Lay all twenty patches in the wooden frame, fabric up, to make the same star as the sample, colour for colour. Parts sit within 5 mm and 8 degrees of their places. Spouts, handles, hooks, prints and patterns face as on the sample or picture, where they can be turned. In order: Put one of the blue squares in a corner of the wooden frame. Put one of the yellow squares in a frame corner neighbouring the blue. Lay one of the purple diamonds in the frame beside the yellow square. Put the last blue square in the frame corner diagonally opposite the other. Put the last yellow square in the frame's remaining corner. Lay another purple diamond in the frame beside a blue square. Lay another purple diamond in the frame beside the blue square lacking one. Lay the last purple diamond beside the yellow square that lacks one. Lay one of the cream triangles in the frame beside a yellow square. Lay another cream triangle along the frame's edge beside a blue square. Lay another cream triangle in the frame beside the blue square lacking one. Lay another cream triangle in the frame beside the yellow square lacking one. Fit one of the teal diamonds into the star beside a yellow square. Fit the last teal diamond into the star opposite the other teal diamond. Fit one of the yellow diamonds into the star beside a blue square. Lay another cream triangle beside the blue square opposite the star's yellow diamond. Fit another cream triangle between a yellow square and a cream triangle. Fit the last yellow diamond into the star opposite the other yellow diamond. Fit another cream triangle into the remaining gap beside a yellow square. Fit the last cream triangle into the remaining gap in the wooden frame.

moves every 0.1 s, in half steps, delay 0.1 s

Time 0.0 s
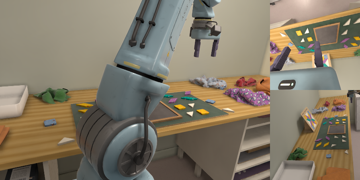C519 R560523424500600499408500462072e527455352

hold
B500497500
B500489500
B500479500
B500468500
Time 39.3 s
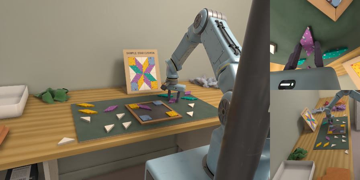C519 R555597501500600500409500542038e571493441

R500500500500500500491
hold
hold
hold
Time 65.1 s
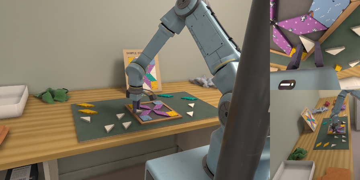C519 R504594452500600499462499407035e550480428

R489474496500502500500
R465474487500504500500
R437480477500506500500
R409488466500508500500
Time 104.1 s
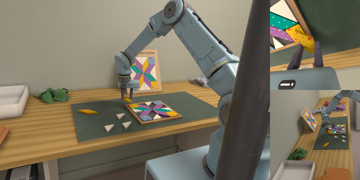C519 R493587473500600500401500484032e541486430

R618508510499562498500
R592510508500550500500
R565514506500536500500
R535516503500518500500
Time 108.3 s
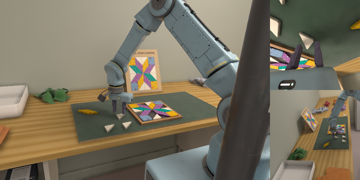C519 R482593447500600500407500536035e526480417

R503512498
R502516499
R502516499
R502512499
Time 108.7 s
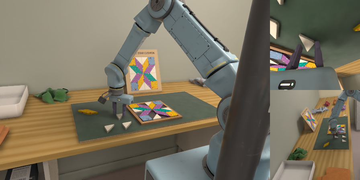C519 R482595447500600500407500536035e525481417

R500508500
hold
hold
R500500500500500500494
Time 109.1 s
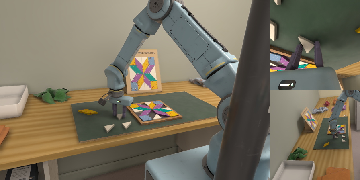C519 R482597447500600500407500536035e524482418

hold
hold
hold
R500500500500500500497
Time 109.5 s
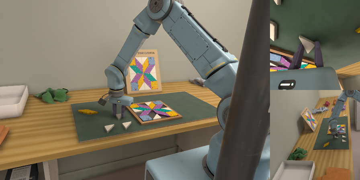C519 R482597447500600500407500536030e524482418

hold
R500498500500500500508
R500490500
R502482499
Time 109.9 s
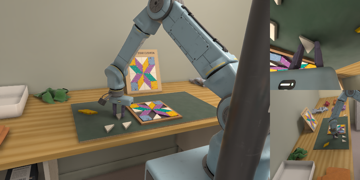C519 R482597447500600500407500536030e524482418

R504472499
R510464503
R528466507500502500500
R550474512
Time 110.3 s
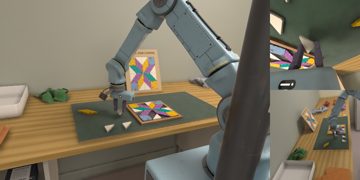C519 R484590447500600500407500537030e527479416

R569486515e552478508
R578500516
R569512515
R548516511500502500500
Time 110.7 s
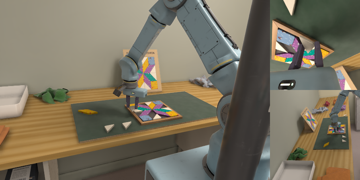C519 R499588450500600500407500537030e537474417

R528516507
R511514504
R503512500
R500508500
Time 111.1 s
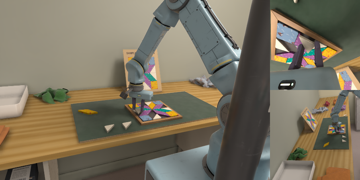C519 R505591452500600500407500538030e540474419

hold
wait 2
R500502497
R500504497
R502508499
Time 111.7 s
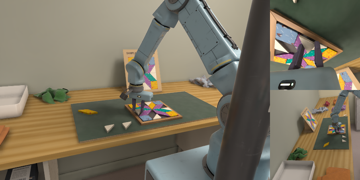C519 R505592451500600500407500538030e540475419

R500510500
R500508500
R500502500500500500510
R500500500500500500504
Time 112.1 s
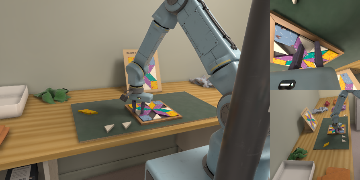C519 R505594451500600500407500538030e539476420

hold
R498494501
R498488501500500500503
R498482497
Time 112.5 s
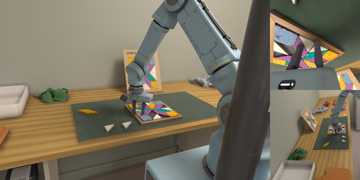C519 R505594451500600500407500538034e539476420

R494478492
R480478480500498500500
R463482465
R446490446500498500500
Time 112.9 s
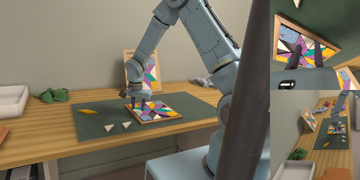C519 R503589449500600500407500538036e539473417

R435498434500496500500
R428500429500496500500
R427500427500496500500
R431502432500496500500e457506473
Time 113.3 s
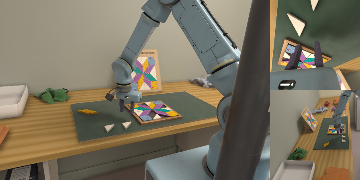C519 R489588436500600500406500535036e530471409

R433508435e456510476
R448512449498498501500
R464516462
R481516482500498500500
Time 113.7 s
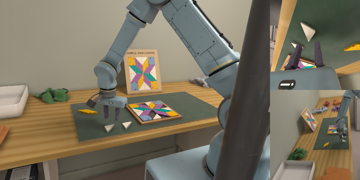C519 R475589422500600500406500533036e520473403

R492514493
R499510498
R500506500
hold
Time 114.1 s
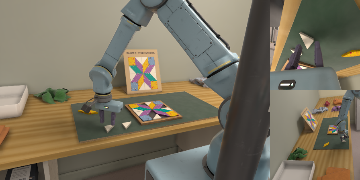C519 R472592419500600500405500532036e517475402

hold
hold
R503508500
R504514499
R503518498
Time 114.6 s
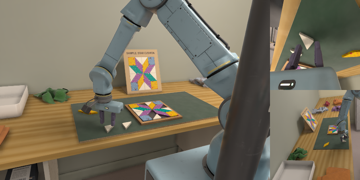C519 R473593419500600500405500532036e516476403

R502518499
R500512500
R500506500500500500492
hold
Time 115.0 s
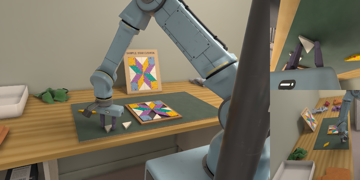C519 R473597419500600500405500532036e515477403

hold
hold
hold
R500492500
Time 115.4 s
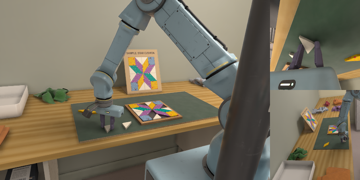C519 R473597419500600500405500532030e515478403

R500482500
R503470500
R510464503500494500500
R527464509500482500500
